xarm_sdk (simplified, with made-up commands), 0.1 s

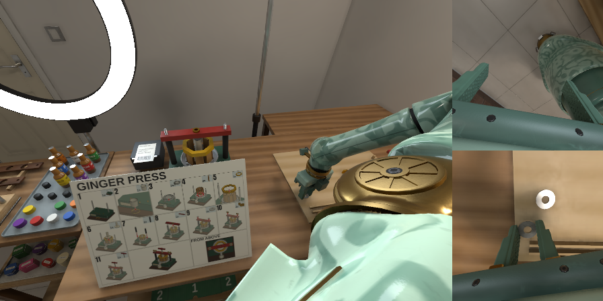R 188 -543 863, 0 -1 -100, -35 -94 1, 25. L 154 336 782, -1 0 -100, 0 -100 0, 110. Base. Head -45 41. Camera 111 -60 1423, 53 -53 -66, -71 -71 0
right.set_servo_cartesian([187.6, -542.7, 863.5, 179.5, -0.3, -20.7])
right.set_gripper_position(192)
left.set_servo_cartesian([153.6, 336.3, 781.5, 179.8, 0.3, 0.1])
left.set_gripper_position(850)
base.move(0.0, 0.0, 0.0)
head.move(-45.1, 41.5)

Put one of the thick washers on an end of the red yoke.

right.set_servo_cartesian([221.7, -534.4, 894.9, 179.5, -0.2, -20.8])
right.set_gripper_position(115)
left.set_servo_cartesian([154.0, 336.3, 781.4, 179.7, 0.4, 0.1])
base.move(0.1, 0.0, 0.0)
